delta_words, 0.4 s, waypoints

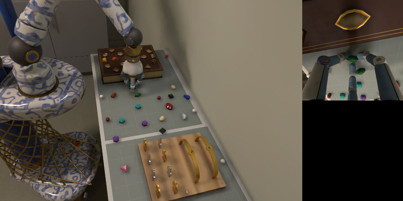R -38 691 765, 0 100 0, 90 0 -44, 28, tips 0 -22 147, 19 11 147, -20 11 147. Base. Camera 711, 5 72 70, 100 -7 0

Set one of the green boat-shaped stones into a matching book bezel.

R down 4 tipaway 0 close 26t500508500i492495500m507496500 B500500500
